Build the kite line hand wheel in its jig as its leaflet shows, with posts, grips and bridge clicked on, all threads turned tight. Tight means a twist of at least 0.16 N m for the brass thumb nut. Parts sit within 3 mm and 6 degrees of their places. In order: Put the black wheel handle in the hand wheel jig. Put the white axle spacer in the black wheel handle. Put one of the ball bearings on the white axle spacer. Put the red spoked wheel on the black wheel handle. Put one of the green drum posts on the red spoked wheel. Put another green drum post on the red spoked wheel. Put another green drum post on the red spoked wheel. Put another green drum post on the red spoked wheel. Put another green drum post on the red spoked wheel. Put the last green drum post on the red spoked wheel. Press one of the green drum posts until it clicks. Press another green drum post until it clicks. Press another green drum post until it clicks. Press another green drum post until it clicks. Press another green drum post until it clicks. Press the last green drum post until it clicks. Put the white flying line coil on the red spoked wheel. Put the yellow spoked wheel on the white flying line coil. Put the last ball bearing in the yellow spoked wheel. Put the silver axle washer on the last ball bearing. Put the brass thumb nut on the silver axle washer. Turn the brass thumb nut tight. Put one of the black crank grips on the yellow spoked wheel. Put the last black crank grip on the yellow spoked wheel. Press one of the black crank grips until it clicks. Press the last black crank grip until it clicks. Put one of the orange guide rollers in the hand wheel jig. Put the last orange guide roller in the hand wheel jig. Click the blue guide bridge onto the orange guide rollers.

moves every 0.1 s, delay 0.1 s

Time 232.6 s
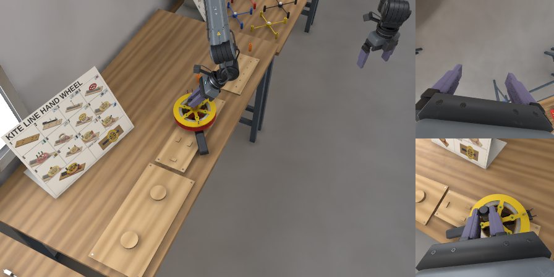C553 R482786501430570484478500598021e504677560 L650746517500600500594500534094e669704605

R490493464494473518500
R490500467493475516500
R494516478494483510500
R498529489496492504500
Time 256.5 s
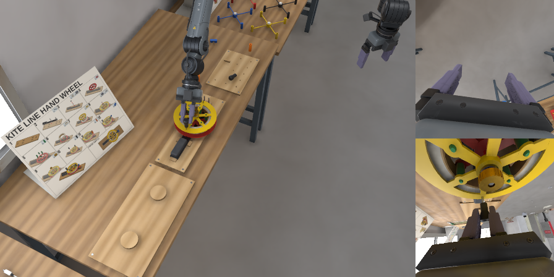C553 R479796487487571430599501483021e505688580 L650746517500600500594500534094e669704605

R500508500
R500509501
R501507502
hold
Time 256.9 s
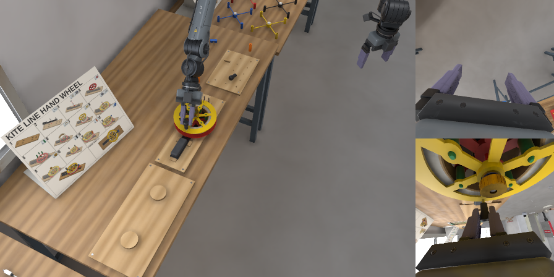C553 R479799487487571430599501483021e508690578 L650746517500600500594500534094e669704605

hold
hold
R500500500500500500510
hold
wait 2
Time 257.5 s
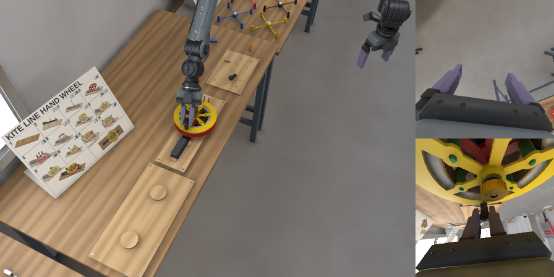C553 R479799487487571430599501483025e508690578 L650746517500600500594500534094e669704605

hold
hold
R500490500
R499472500
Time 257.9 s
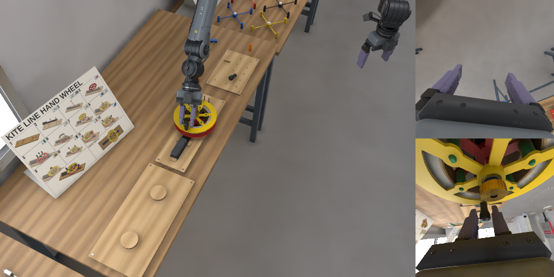C553 R480798487487571430599501483031e507689579 L650746517500600500594500534094e669704605

R499458504501497500500e459463520
R504451509501491500500e455450517
R512464518502483499503
R520490529504473499500
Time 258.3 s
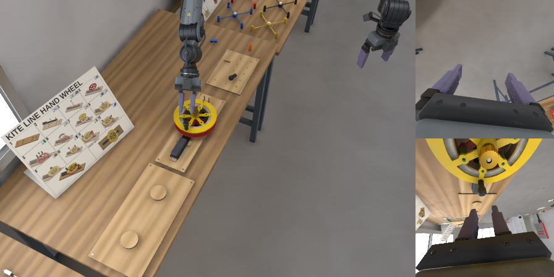C553 R481780492496572431600501496031e489670587 L650746517500600500594500534094e669703605

R523507536505468500500
R523512538505466501500
R521513538505466502500
R521514538505466502500
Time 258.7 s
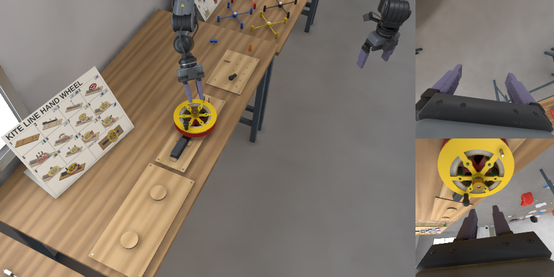C553 R491784508527578443590501544034e486664585 L650746517500600500594500534094e669703605

R522514538504466502500
R522513538504466503500
R521513538504466504500
R521513537503467504500
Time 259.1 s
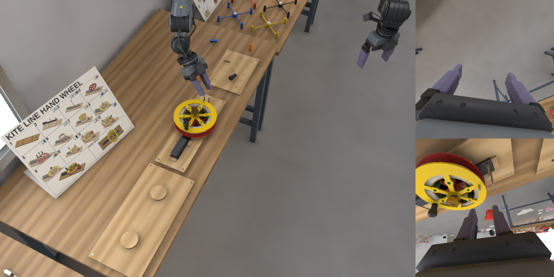C553 R501790525547582468556501583034e486663580 L650746517500600500594500534094e669703605

R522513537503467504500
R522513537502467505500
R522512537501466505500
R522513538501466505500
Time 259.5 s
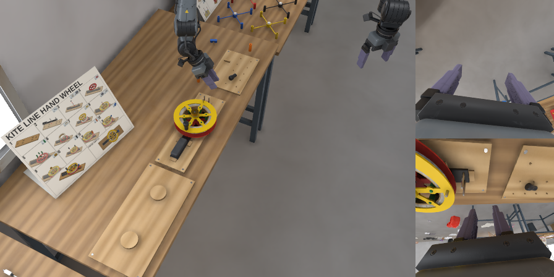C553 R511796542550586495508501600034e488663574 L650746517500600500594500534094e669703605

R522513537500467506500
R523513537500467506500
R523513538499467505500
R523513537498467504500
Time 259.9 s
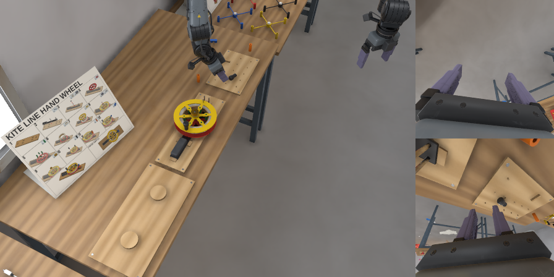C553 R520801558540590517458501591034e491666570 L650746517500600500594500534094e669703605

R520513534498469504500
R517513528498474504500
R511511519499483502500
R504507508
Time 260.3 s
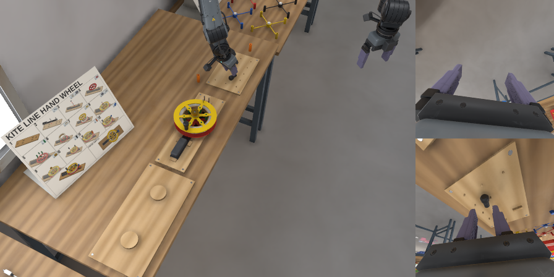C553 R528807571527592528427500568034e494670569 L650746517500600500594500534094e669703605

R500503501
hold
hold
hold
hold
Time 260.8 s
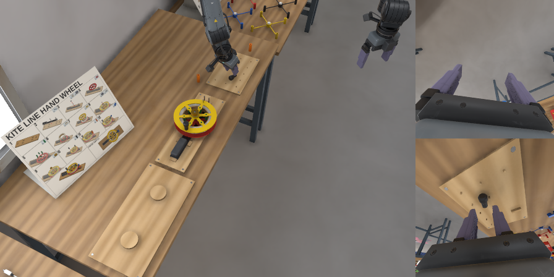C553 R528808571526592528427500568034e495671569 L650746517500600500594500534094e669703605

R500513499
R500525499
R501525500
R500518500501500500500
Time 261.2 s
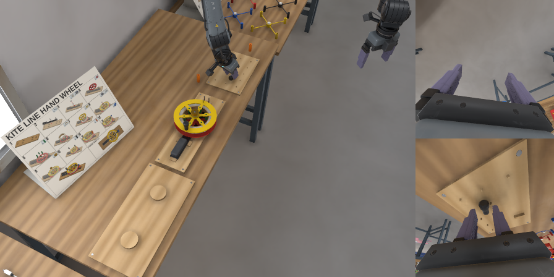C553 R528816571527592528427500568034e500678569 L650746517500600500594500534094e669703605

R499509500
hold
R499500500
R499500500499500500466
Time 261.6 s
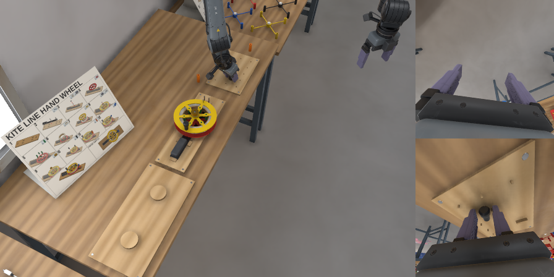C553 R528818571527592529427500568034e502681569 L650746517500600500594500534094e669703605

hold
R500500500500500500500
hold
hold
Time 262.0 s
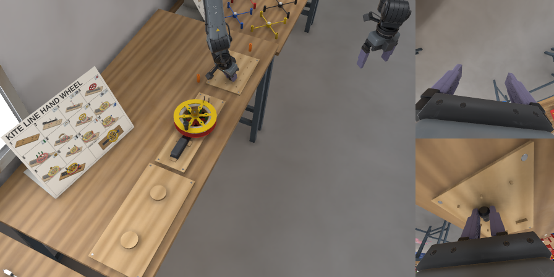C553 R528818571527592529427500568021e502681569 L650746517500600500594500534094e669703605

hold
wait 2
R499483498499500501500
R496469495497501503500
R487471485491504509500
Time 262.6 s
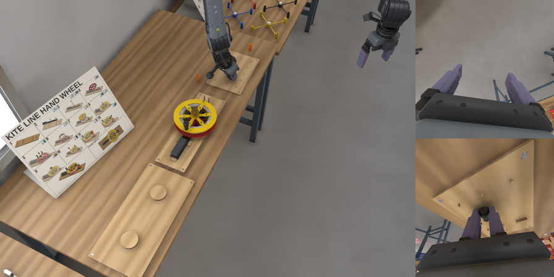C553 R528813570525593527427500568021e497674569 L650746517500600500594500534094e669703605

R485481477486507514500
R483486473484508517500
R481488471483508518500
R480489471484508518500
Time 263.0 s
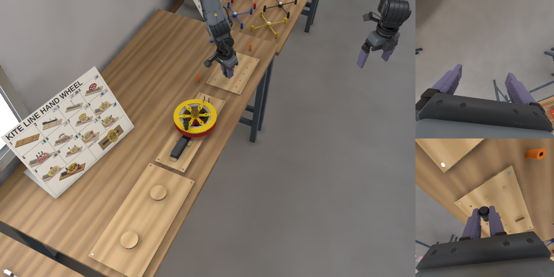C553 R520805560506600505434500575021e490665570 L650746517500600500594500534094e669703605

R481490472485508519500
R481490472485508520500
R482491472485508521500
R481491471486508521500e509514496
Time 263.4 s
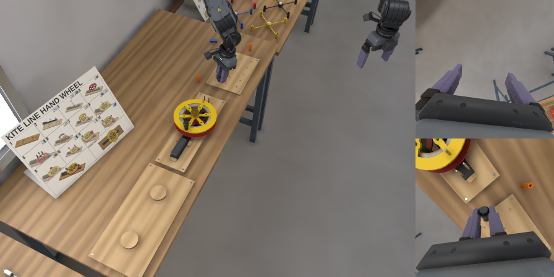C553 R512800547476596483444500583021e491666571 L650746517500600500594500534094e669703605

R481491471487508521500
R481490471488508522500
R481490472489508523500
R481490472489508523500
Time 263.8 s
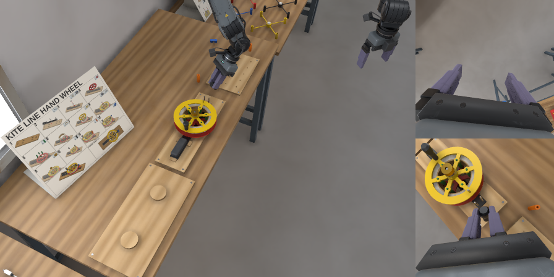C553 R503796535445578471454500589021e497674569 L650746517500600500594500534094e669704605

R481491472490507522500
R484495476492506519500
R488498481494505515500
R494501490497503509500
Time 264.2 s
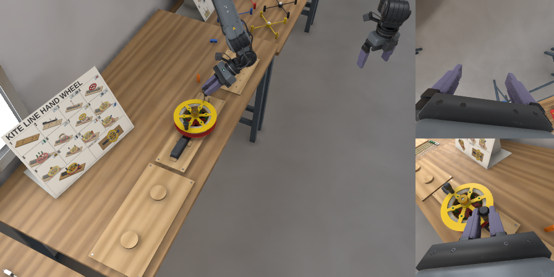C553 R496792523421554469464501593021e507683565 L650746517500600500594500534094e669704605

R499503497
hold
hold
hold
